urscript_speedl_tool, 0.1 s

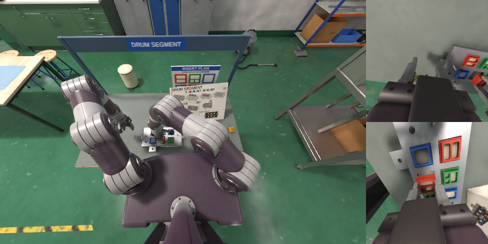R -153 816 318, 1 100 -1, -2 1 100, 40. L -385 779 379, 0 100 0, 100 0 2, 50. Base. Camera 887, 0 88 48, 100 0 0

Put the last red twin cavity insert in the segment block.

speedl(in_tool([0.001, 0.001, 0.009, 0.00, 0.00, 0.00]), a=5) # right
rq_move(175) # right
speedl(in_tool([0.000, 0.000, 0.000, 0.00, 0.00, 0.00]), a=5) # left
rq_move(119) # left
set_base([0.000, 0.000, 0.00])
